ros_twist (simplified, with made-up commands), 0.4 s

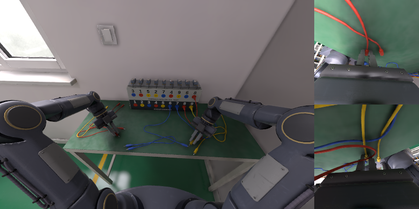R 363 -170 816, -40 42 -82, -72 -69 0, 11. L 384 268 816, -31 -48 -82, 83 -55 0, 11. Base. Camera 56 6 1335, 75 5 -66, 6 -100 0

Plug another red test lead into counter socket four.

right_twist: {linear: {x: 0.000, y: 0.000, z: 0.000}, angular: {x: 0.00, y: 0.00, z: 0.00}}
right_gripper: {position: 0.000}
left_twist: {linear: {x: 0.000, y: 0.000, z: 0.017}, angular: {x: 0.00, y: 0.00, z: 0.00}}
left_gripper: {position: 0.000}
cmd_vel: {linear: {x: 0.000, y: 0.000}, angular: {z: 0.000}}
